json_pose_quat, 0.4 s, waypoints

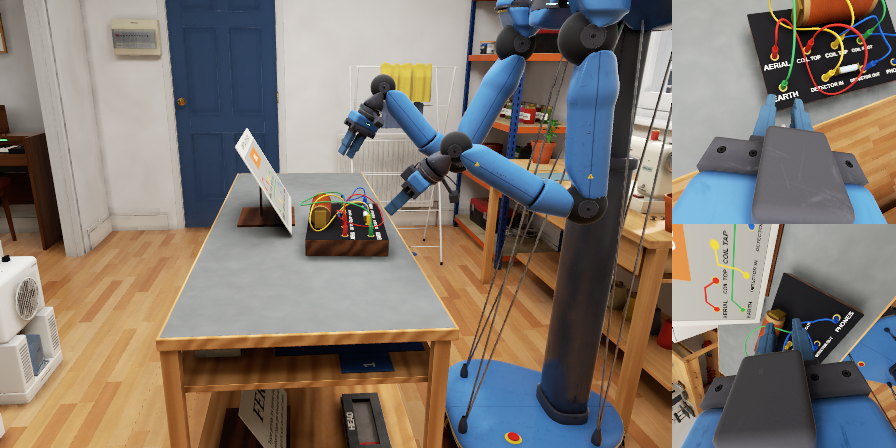R 571 -216 227, 48 0 -88, -75 -53 -41, 24. L 459 93 137, 61 -28 -74, -40 -92 1, 25. Base. Camera 622 1337 493, -1 -95 -31, -100 1 1
{"right": {"position": [0.571, -0.216, 0.227], "rotation": [0.121, -0.847, 0.472, -0.213], "gripper": 0.024}, "left": {"position": [0.459, 0.093, 0.137], "rotation": [0.078, 0.914, -0.190, 0.349], "gripper": 0.025}, "base": [0.000, 0.000, 0.000]}

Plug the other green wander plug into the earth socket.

{"left": {"position": [0.513, 0.155, 0.241], "rotation": [0.038, 0.882, -0.119, 0.454]}}
